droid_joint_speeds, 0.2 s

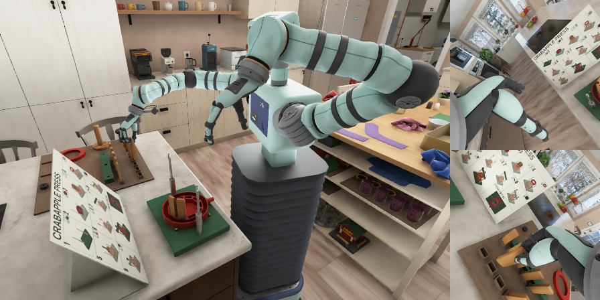R joints 81 54 -72 84 99 -60 31, 592 -145 166, -1 0 -100, 83 56 -1, 5, tips 13 31 105, 18 49 105, 4 48 105. L joints 53 135 -19 122 140 -92 79, 311 390 423, 0 0 -100, -91 -42 0, 81, tips 13 10 103, 18 -89 104, 3 -90 105. Torso joints 333. Base. Camera 433 847 644, -22 -84 -49, -97 24 1

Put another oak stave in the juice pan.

[0.17, -0.32, 0.08, 0.01, 0.25, -0.18, -0.25, 1.00, 0.000, 0.000, 0.000, 0.000, 0.000, 0.000, 0.000, 0.000, 0.000, 0.00, 0.00, 0.01, 0.00, 0.00, 0.00, 0.00, 0.00, 0.000, 0.000, 0.000, 0.000, 0.000, 0.000, 0.000, 0.000, 0.000, 0.000, 0.000, 0.000, 0.00]
